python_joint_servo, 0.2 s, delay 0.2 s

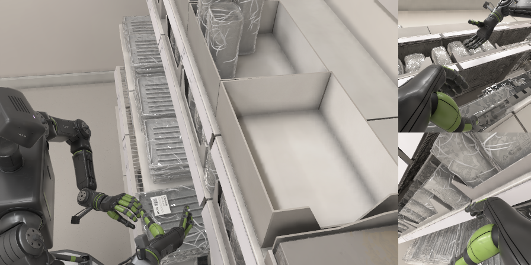R joints 34 39 18 122 -88 82 -102, 417 -208 343, 1 99 -15, 99 -2 -11, 96, tips 15 -12 123, 21 106 124, 4 106 125, -13 107 122, -28 104 102. L joints 29 41 -90 121 82 51 -59, 341 -31 60, 71 -66 -26, -18 19 -97, 51, tips 15 -14 124, 21 -79 125, 4 -79 125, -13 -80 122, -28 -82 109. Torso joints 280. Camera 296 -883 1302, 20 69 -69, 98 -21 7
right.servo_j([0.589, 0.678, 0.313, 2.123, -1.534, 1.429, -1.784])
right.gripper.move(0.096)
right.move_thumb(0.015, -0.012, 0.123)
right.move_index(0.021, 0.106, 0.124)
right.move_middle(0.004, 0.106, 0.125)
right.move_ring(-0.013, 0.107, 0.122)
right.move_little(-0.028, 0.104, 0.102)
left.servo_j([0.508, 0.720, -1.578, 2.114, 1.423, 0.895, -1.021])
left.gripper.move(0.051)
left.move_thumb(0.015, -0.014, 0.124)
left.move_index(0.021, -0.079, 0.125)
left.move_middle(0.004, -0.079, 0.125)
left.move_ring(-0.013, -0.080, 0.122)
left.move_little(-0.028, -0.082, 0.109)
torso.move(0.280)

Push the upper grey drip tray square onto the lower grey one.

right.servo_j([0.590, 0.679, 0.313, 2.123, -1.534, 1.429, -1.783])
left.servo_j([0.556, 0.671, -1.527, 2.112, 1.529, 0.839, -1.074])
left.gripper.move(0.050)
left.move_index(0.021, -0.080, 0.125)
left.move_little(-0.027, -0.081, 0.109)
